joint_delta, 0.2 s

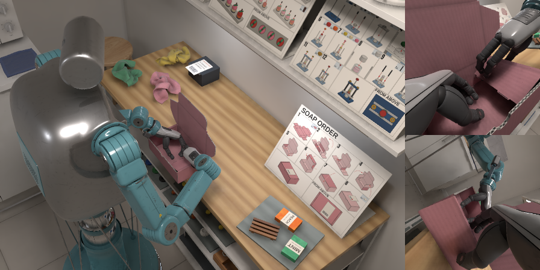R joints 8 25 -20 104 72 -60 -86, 406 -100 852, 40 29 -87, -9 96 28, 57, tips 15 11 124, 21 83 125, 4 84 125. L joints 4 12 -35 107 17 -52 29, 379 -7 821, -7 -47 -88, -97 24 -6, 21, tips 15 -29 124, 21 -65 125, 4 -65 125. Torso joints 362. Base. Camera -255 -1020 2170, 42 56 -72, 81 -58 2

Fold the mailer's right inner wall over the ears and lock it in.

R500497480514420504554491t501507500i500496500m500500500 L504500498481508502496509t500500500i499499500m498483506 B500500500
